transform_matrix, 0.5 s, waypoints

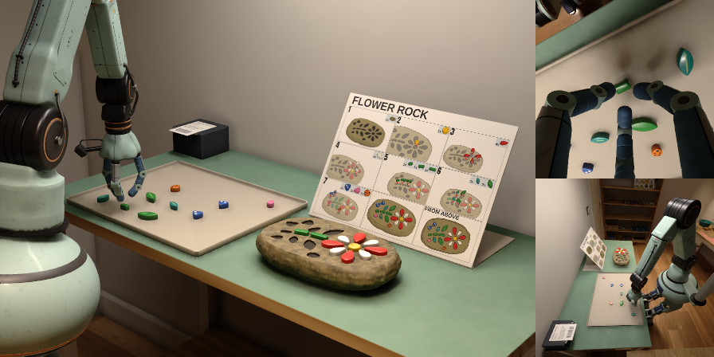R 313 169 48, 0 0 -100, 82 58 0, 23, tips 0 -20 147, 17 10 147, -17 10 147. Base. Camera -817 -1281 753, 70 62 -35, 66 -75 0
matrix: -0.575 0.818 -0.001 0.313 0.818 0.575 -0.001 0.169 -0.001 -0.001 -1.000 0.048; gripper: 0.023; thumb: 0.000 -0.020 0.147; index: 0.017 0.010 0.147; middle: -0.017 0.010 0.147
base: 0.000 0.000 0.000

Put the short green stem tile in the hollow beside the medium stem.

matrix: -0.587 0.810 -0.001 0.313 0.810 0.587 0.001 0.169 0.001 -0.001 -1.000 0.022; thumb: 0.000 -0.021 0.146; index: 0.017 0.010 0.146
